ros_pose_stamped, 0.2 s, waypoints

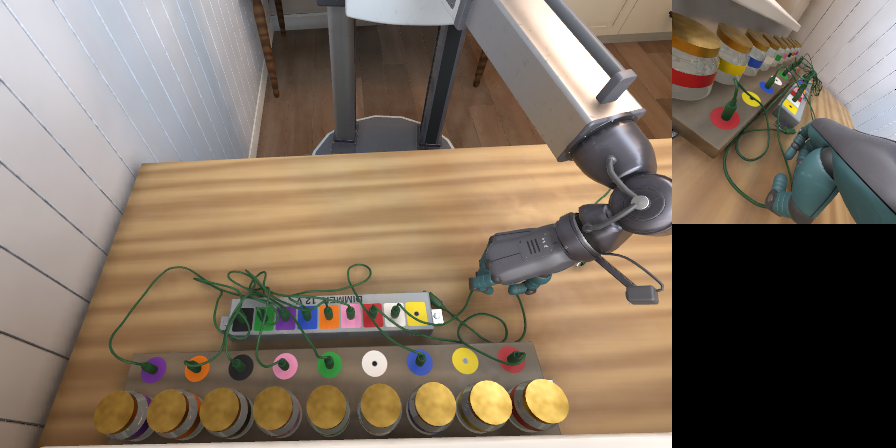R 763 180 26, -1 -1 -100, 13 -99 1, 7, tips 18 29 104, 18 67 105, 6 36 87, -8 31 78, -19 32 70. Base. Camera 1026 -17 582, -55 -11 -83, -12 99 -5
pose: {position: {x: 0.7630, y: 0.1796, z: 0.0259}, orientation: {x: 0.998, y: 0.065, z: -0.004, w: 0.006}}
gripper: {position: 0.0075}
thumb: {thumb_x: 0.0180, thumb_y: 0.0290, thumb_z: 0.1041}
index: {index_x: 0.0177, index_y: 0.0666, index_z: 0.1051}
middle: {middle_x: 0.0061, middle_y: 0.0363, middle_z: 0.0865}
ring: {ring_x: -0.0084, ring_y: 0.0314, ring_z: 0.0779}
little: {little_x: -0.0186, little_y: 0.0322, little_z: 0.0705}
base: {forward: 0.0000, left: 0.0000, turn_left: 0.000}

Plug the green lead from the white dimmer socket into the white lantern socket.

pose: {position: {x: 0.7627, y: 0.1814, z: 0.0208}, orientation: {x: 0.998, y: 0.062, z: -0.003, w: 0.003}}
gripper: {position: 0.0079}
thumb: {thumb_x: 0.0180, thumb_y: 0.0289, thumb_z: 0.1041}
index: {index_x: 0.0177, index_y: 0.0666, index_z: 0.1050}
middle: {middle_x: 0.0058, middle_y: 0.0366, middle_z: 0.0869}
ring: {ring_x: -0.0085, ring_y: 0.0312, ring_z: 0.0772}
little: {little_x: -0.0183, little_y: 0.0324, little_z: 0.0708}
base: {forward: 0.0001, left: 0.0006, turn_left: 0.000}
